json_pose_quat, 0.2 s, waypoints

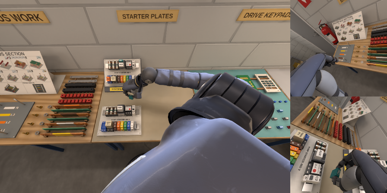R 429 -248 144, 0 -1 -100, 88 48 0, 9, tips 15 30 124, 16 64 125, 6 45 63, -10 43 56, -22 42 51. L 494 359 431, 0 0 -100, -100 0 0, 96, tips 15 12 123, 21 -106 124, 4 -106 125, -13 -107 122, -28 -104 102. Base. Head -44 57. Camera 100 -48 727, 39 -37 -84, -69 -72 0
{"right": {"position": [0.429, -0.248, 0.144], "rotation": [0.002, 0.509, 0.861, -0.003], "gripper": 0.009, "thumb": [0.015, 0.030, 0.124], "index": [0.016, 0.064, 0.125], "middle": [0.006, 0.045, 0.063], "ring": [-0.010, 0.043, 0.056], "little": [-0.022, 0.042, 0.051]}, "left": {"position": [0.494, 0.359, 0.431], "rotation": [0.000, 0.708, -0.707, 0.000], "gripper": 0.096, "thumb": [0.015, 0.012, 0.123], "index": [0.021, -0.106, 0.124], "middle": [0.004, -0.106, 0.125], "ring": [-0.013, -0.107, 0.122], "little": [-0.028, -0.104, 0.102]}, "base": [0.000, 0.000, 0.000], "head": [-0.768, 1.003]}

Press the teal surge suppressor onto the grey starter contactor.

{"right": {"position": [0.441, -0.215, 0.144], "rotation": [-0.002, 0.440, 0.898, -0.002], "gripper": 0.000, "thumb": [0.018, 0.046, 0.119], "index": [0.018, 0.047, 0.120], "ring": [-0.010, 0.043, 0.055], "little": [-0.021, 0.041, 0.052]}}
